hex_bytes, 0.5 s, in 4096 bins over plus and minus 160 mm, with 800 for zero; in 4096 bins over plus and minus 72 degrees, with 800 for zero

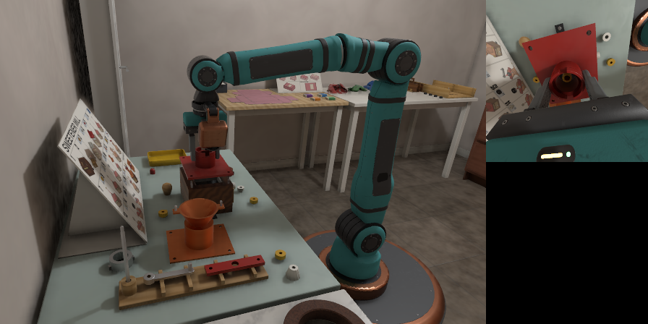R -92 354 870, 0 100 1, 95 0 31, 58. Base. Camera 506, 2 39 92, 100 -4 0

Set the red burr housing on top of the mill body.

8037FF8427FE7FF7F293A800800800
